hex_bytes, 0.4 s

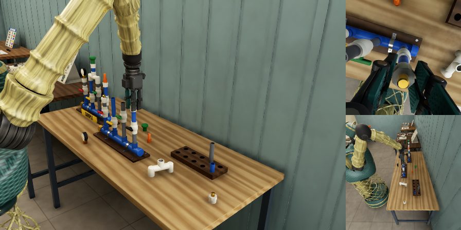R -169 461 1289, 0 100 1, 67 0 -74, 29. Base. Camera 720, 1 36 93, 100 -3 0

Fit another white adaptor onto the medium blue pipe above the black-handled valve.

8077FF7FF8008097FE7B7800800800
